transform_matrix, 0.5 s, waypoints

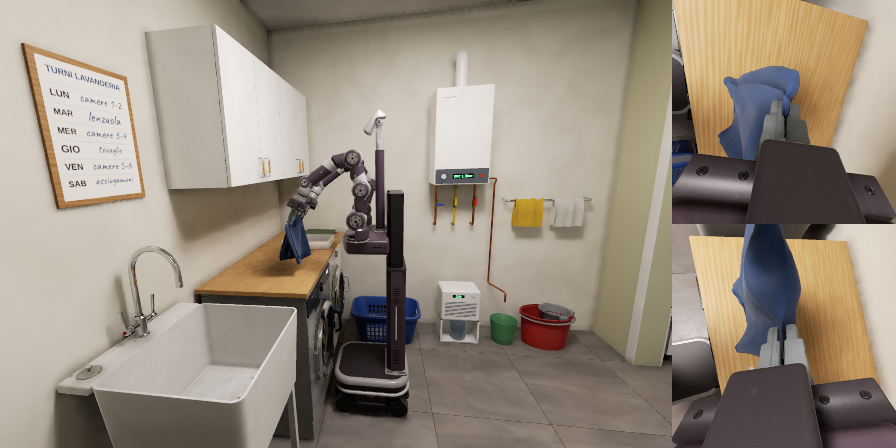R 396 54 1196, 38 55 -75, 91 -6 42, 7. L 409 225 1192, 42 15 -90, 91 -7 41, 7. Base. Camera -83 1735 1484, 16 -97 -19, -99 -15 -3
right matrix: -0.183 0.908 0.378 0.396 0.833 -0.061 0.550 0.054 0.522 0.415 -0.745 1.196; gripper: 0.007
left matrix: 0.004 0.909 0.416 0.409 0.986 -0.072 0.147 0.225 0.164 0.410 -0.897 1.192; gripper: 0.007
base: 0.000 0.000 0.000

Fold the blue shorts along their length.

right matrix: -0.197 0.900 0.388 0.394 0.830 -0.058 0.554 0.054 0.521 0.431 -0.736 1.201; gripper: 0.004
left matrix: -0.004 0.906 0.424 0.407 0.986 -0.066 0.150 0.225 0.164 0.419 -0.893 1.197; gripper: 0.005
